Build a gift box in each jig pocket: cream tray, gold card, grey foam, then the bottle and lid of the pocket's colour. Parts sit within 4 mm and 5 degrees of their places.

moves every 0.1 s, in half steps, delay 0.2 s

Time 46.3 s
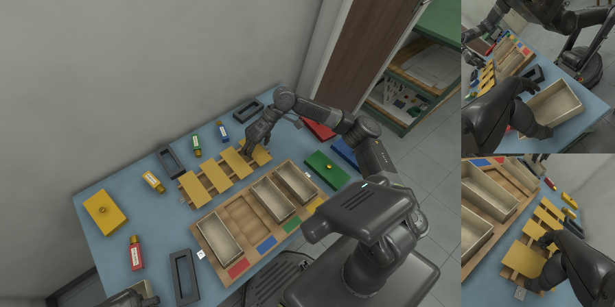C557 R524683370499600500420499440075t515502624i524591625m506592626r490540566l479539559e613656369 L437683236500600499410500456082t515501624i524405626m506405625r490460566l479461560e457647168

L502500501i500504500m500505500
Li499501500m500501500
Lt500492501i499503500m500502500r500500498l500500498
L502496499r500500497l501500497
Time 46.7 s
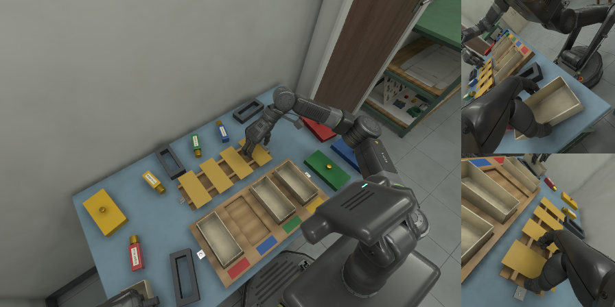C557 R524683370499600500420499440075t515502624i524591625m506592626r490540566l479539559e613656369 L437685236500600500410500456070t515496624i524411625m506411625r490460566l479461560e457647168

L502486499t500492500i500504500m500504500
L504470501r500500497l501499497
L507444504r500500497
L516426511l500500498
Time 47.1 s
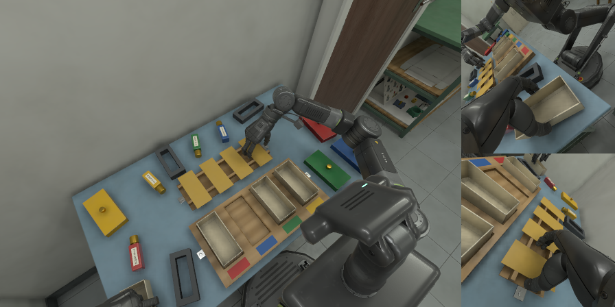C557 R524683370499600500420499440075t515502624i524591625m506592626r490540566l479539559e613656369 L437683236500600500410500456068t515494625i524411625m506411625r490460563l479461557e457647168

L534428528500498500500r500500497l500500498
L556440546500496500500
L572464561500494500500
L584484571500494500500r499499499l500499499
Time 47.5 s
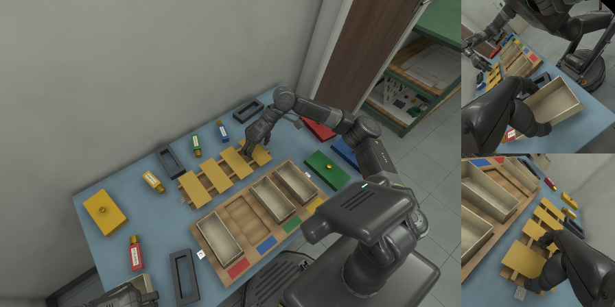C557 R524683370499600500420499440075t515502624i524591625m506592626r490540566l479539559e613656369 L441670240500600500410500455068t515494624i524411625m506411625r491460559l479460554e455647171

L587496574500494500500
L589498574500494500500
L589500574502494499500r500498499
L589500574502494499500
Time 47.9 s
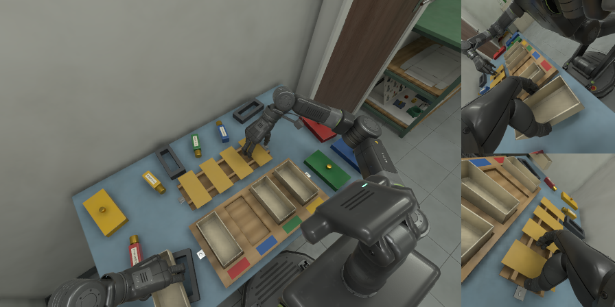C557 R524683370499600500420499440075t515502624i524591625m506592626r490540566l479539559e613656369 L458667255499600499412499452068t515494624i524411625m506411625r490459558l479459553e450647177

L589498576500494500500e466490570
L587498576500494500500e468488578
L589498576502494501500
L589500574502494499500
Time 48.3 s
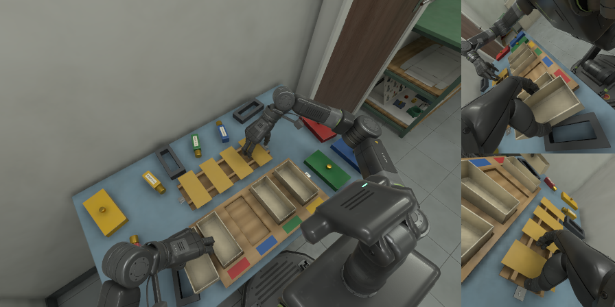C557 R524683370499600500420499440075t515502624i524591625m506592626r490540566l479539559e613656369 L476667271499600499415499448068t515494624i524411625m506411625r490457557l479459552e444646189

L587498574502494499500
L587498574502494499500
L586502573502494501500e496480611
L582508570502494501500e504478605
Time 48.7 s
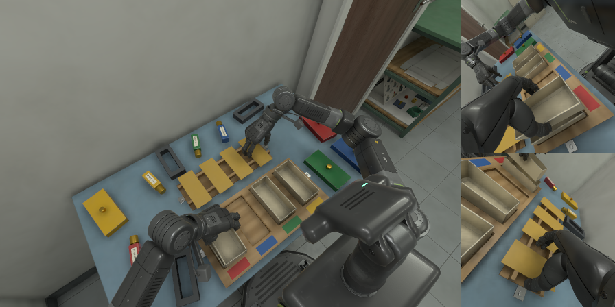C557 R524683370499600500420499440075t515502624i524591625m506592626r490540566l479539559e613656369 L494667287500600499417499445068t515494624i524411625m506411625r490457557l479459552e438644210

R502498499 L567524558502494501500
L548540542
L527542522
L512532510
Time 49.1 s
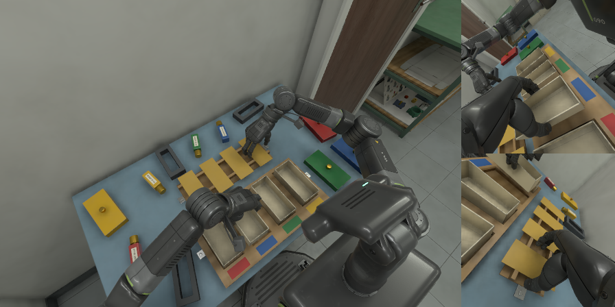C557 R524683370499600499420499440075t515502624i524591625m506592626r490540566l479539559e613656369 L509670301499600499419499441068t515494624i524411625m506411625r490457557l479459552e438640232

L502516501
L501506498
hold
hold
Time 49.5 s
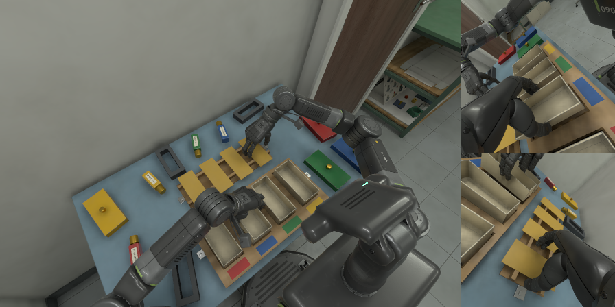C557 R524683370499600499420499440075t515502624i524591625m506592626r490540566l479539559e613656369 L512676303499600499419499441068t515494624i524411625m506411625r490457557l479459552e439643236

R500508500500502500500 L501500498500498500500t500494500
R498518499t500503500i500497500m500498500 L501504498t500495500i500503500m499502499r500500501
R499522498t500502500i500499500m500499500 L499506496t500496500i500502500r500501502l500500501
R501518498502500501500t500502500i500499500r500500499l500500499 L499508496502500501500m500501500l500500502
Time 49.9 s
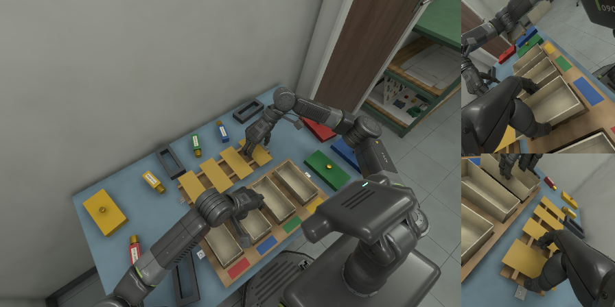C557 R524684370499600499419499441075t515502624i524591625m506592626r490540566l479539559e613657369 L512677303499600499420499441069t515494624i524411625m506411625r490457557l479459552e439643236

Rt500504500i500496500m500496500r500500501l501500500 L501514496t500497500r500501502l500501502
Rt500505500i500495500m500495500 L501518498i500501500r500501502
R501498498i500495500m500495500l500500501 L501516498l501501502
Rt501500500i500500499m500499500 L501514498r500500502
